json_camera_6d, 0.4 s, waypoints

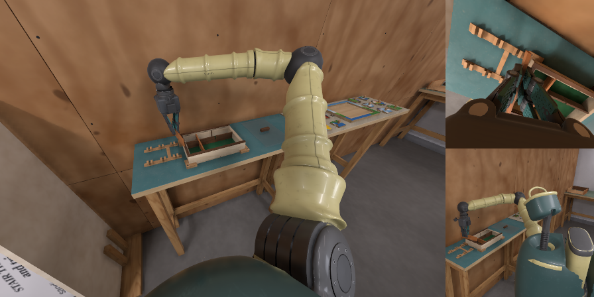R -220 -89 671, 0 79 62, 83 -34 43, 5. Camera 457, 0 -78 -62
{"arm": {"position": [-0.220, -0.089, 0.671], "rotation": [-0.551, -0.516, 0.656, 0.834, -0.341, 0.433], "gripper": 0.005}}

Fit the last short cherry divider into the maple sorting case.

{"arm": {"position": [-0.189, -0.094, 0.665], "rotation": [-0.882, -0.278, 0.381, 0.471, -0.550, 0.689], "gripper": 0.000}}
